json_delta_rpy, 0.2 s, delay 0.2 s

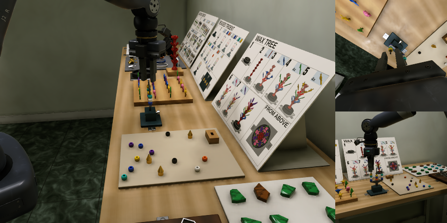R 588 90 145, 0 0 -100, 39 -92 0, 24. Base. Camera 102 -608 420, 57 70 -43, 77 -63 -1

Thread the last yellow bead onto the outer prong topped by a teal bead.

{"arm": {"position": {"x": -29.3, "y": -31.7, "z": -7.1}, "rotation": {"roll": 0.0, "pitch": -0.1, "yaw": -4.4}}}
